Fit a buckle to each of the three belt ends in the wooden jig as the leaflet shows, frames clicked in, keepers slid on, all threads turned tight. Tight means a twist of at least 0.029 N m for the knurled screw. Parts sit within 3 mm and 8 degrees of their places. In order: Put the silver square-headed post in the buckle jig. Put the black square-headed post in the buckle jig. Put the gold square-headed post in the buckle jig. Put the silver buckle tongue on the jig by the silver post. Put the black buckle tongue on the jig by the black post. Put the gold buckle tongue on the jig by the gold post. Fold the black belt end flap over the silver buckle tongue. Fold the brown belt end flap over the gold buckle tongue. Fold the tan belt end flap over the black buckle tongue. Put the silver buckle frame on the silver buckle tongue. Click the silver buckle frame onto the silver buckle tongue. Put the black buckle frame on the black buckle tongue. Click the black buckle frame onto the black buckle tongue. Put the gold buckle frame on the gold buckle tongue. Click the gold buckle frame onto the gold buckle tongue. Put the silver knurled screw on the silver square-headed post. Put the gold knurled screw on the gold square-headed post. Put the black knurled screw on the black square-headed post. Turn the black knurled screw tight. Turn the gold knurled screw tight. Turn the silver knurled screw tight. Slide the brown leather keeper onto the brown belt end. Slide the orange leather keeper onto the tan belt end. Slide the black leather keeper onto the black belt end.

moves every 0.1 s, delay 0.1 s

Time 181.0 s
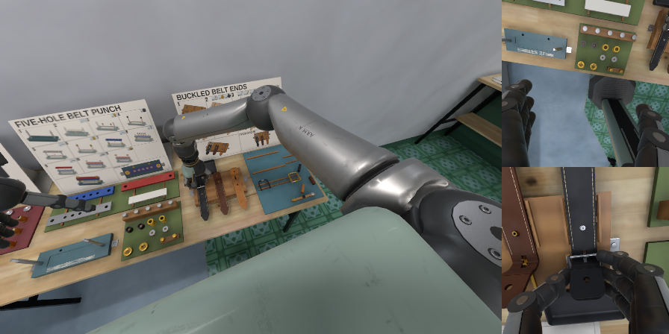C554 R441665348495600501405496469029t500476645i523523646m500523647r477523647e510561334 L389592280500600500592500538126t500576645i523426647m500426647r477426647e367513211 E478554

R501504499
R501506499
R501507499i500501501m500501500
R502507499i500501501
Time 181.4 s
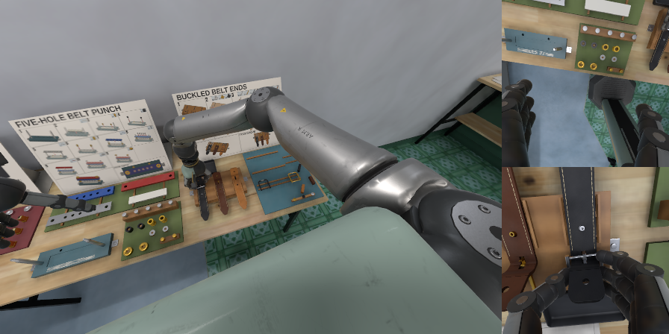C554 R441665349495600501405496469029t500476645i523522646m500522647r477523647e510561334 L389592281500600500592500538126t500576645i523426647m500426647r477426647e367513211 E478554

R502508499m500501500
Rt500499500
Rm500501500
R502508499
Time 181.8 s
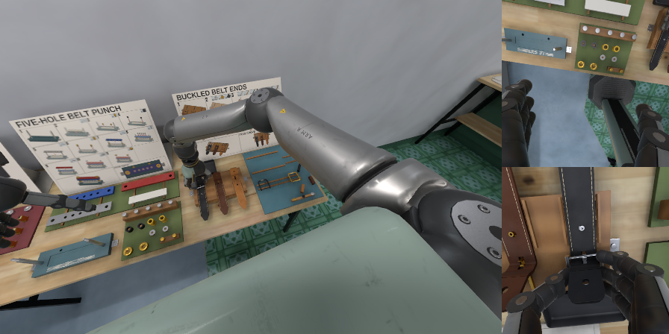C554 R441666349495600501405495470029t500476644i523522646m500523646r477523647e509562334 L389592281500600500592500538126t500576645i523426647m500426647r477426647e367513211 E478554

Rt500499501i500502502
Rr500501499
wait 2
R502504499t500494501i500507502m500506500r500504500
R502500499t500489501i500512501m500511500r500508500
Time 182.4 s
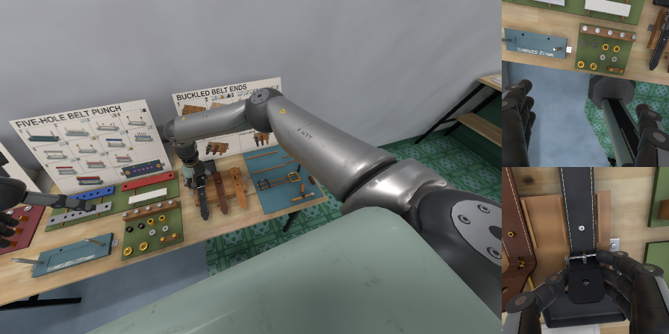C554 R441666349495600501405495470029t500476644i523522646m500523646r477523646e509562334 L389592281500600500592500538126t500576645i523426647m500426647r477426647e367513212 E478554

R502496499t500484501i500517501m500512500r500510500
R501490498t500485500i500519500r500509500
R501484498t500494500i500507500m500504500
R502480499t500499499i500499499
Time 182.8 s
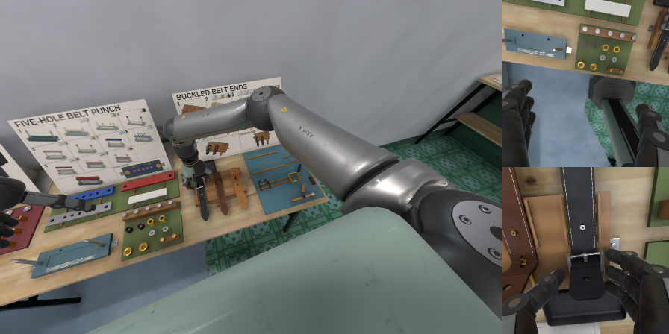C554 R441664348495600501405496469053t500463645i523536647m500534646r477532646e511560334 L389592280500600500592500538126t500576645i523426647m500426647r477426647e367513210 E478554

R503476500t500502500
R507473499t500502500
R521474500
R537478500
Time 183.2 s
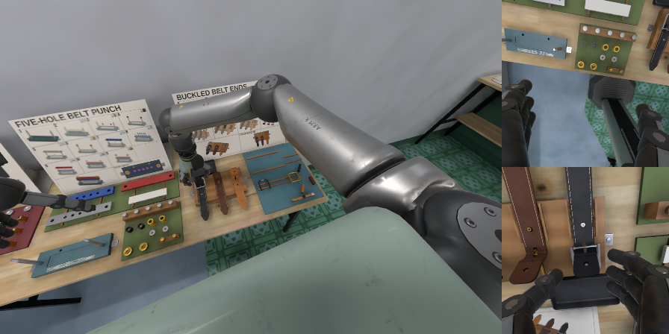C554 R442654348495600501405496469055t500462645i523536646m500535646r477534646e513555336 L389592280500600500592500538126t500576645i523426647m500426647r477426647e367513211 E478554

R547486500e543486516
R551493499
R551498499499500499500
R551499499
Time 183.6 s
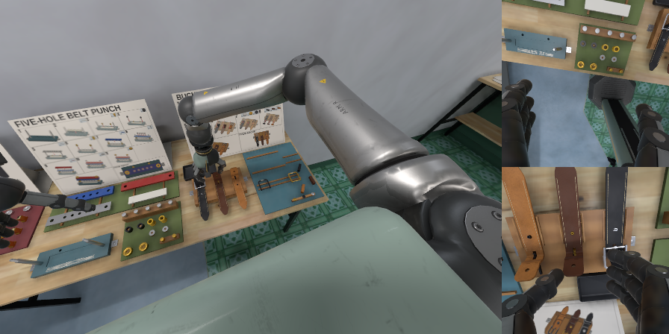C554 R460647348495600502405495469054t500463645i523536646m500535646r477535646e532548343 L389591280500600500592500538126t500576645i523426647m500426647r477426647e367513211 E478554

R551500499
R550500500499500499500
R552499500e542496499
R551499500500500499500e542496497
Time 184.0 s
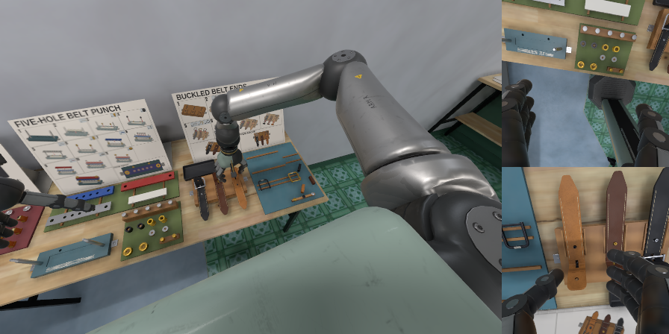C554 R482647348496600501405496469054t500463645i523536646m500535646r477535646e553548346 L389591280500600500592500538126t500576645i523426647m500426647r477426647e367513210 E478554

R550501499e544497495
R550504499499500499500
R547513499
R541522499
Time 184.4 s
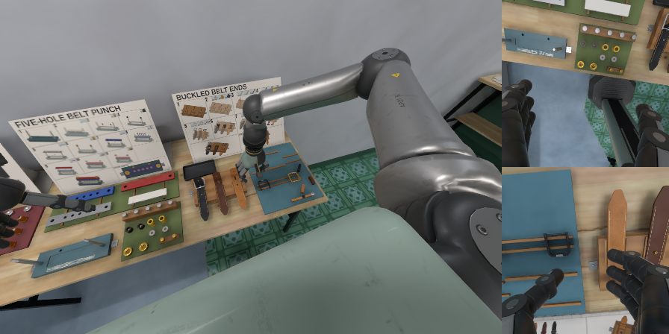C554 R503649349497600500405497469054t500463645i523536646m500535646r477535646e572547344 L389592280500600500592500538126t500576645i523426647m500426647r477426647e367513211 E478554

R527529499
R514532499500500499500
R504528499
R500521499
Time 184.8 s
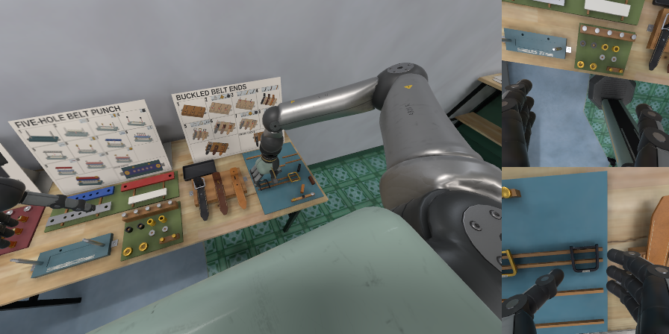C554 R515660349498600500405498469054t500463645i523536646m500535646r477535646e581553341 L389592280500600500592500538126t500576645i523426647m500426647r477426647e366513211 E478554

R500511499
hold
hold
hold
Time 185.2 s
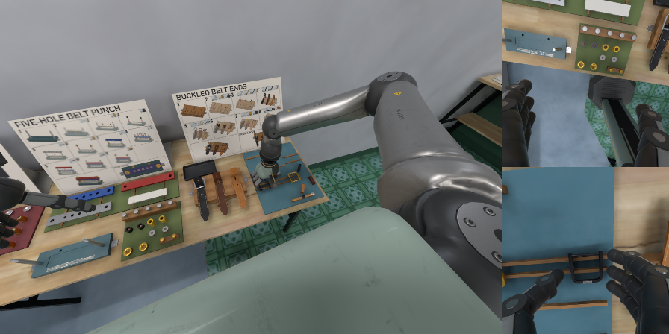C554 R516666349498600500405498469054t500463645i523536646m500535646r477535646e580557341 L389592280500600500592500538126t500576645i523426647m500426647r477426647e367513210 E478554

hold
hold
hold
R499500500
hold
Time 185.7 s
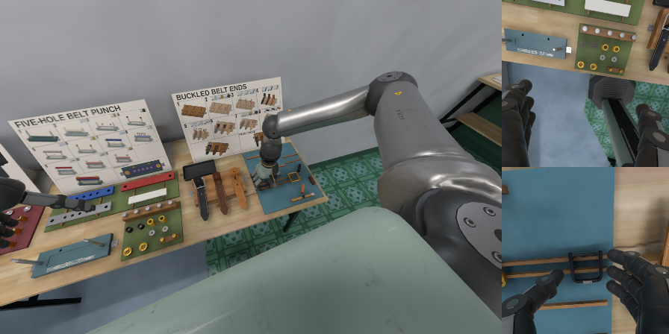C554 R516666349498600500405498469054t500463645i523536646m500535646r477535646e580557341 L389592280500600500592500538126t500576645i523426647m500426647r477426647e367513211 E478554

R500499499
hold
hold
R501506499
R500512499e496505501
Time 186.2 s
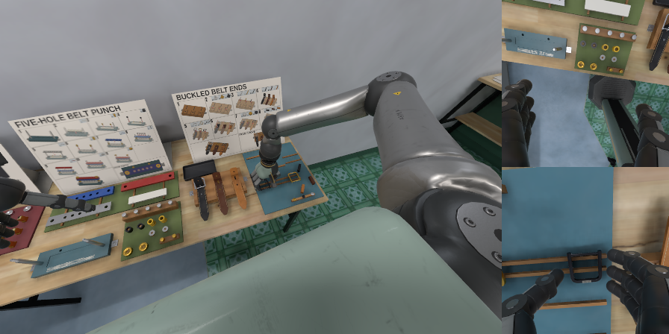C554 R515666349498600500405498469054t500463645i523536646m500535646r477535646e580557342 L389592280500600500592500538126t500576645i523426647m500426647r477426647e367513211 E478554

R500513499e493504502
R501510500
hold
R501501499
